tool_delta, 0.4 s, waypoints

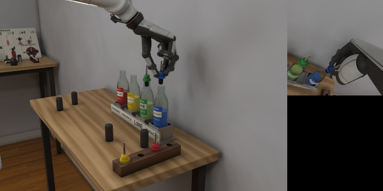R 62 245 1070, 13 99 -6, 92 -10 37, 13, tips 22 47 177, 34 82 179, 8 80 178, -15 61 80, -31 59 72. Base. Camera 507, 0 30 95, 100 1 0

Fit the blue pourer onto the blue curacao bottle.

R499498510497496500487t501511497i498492497m500498499r500500500l500500500 B500500500
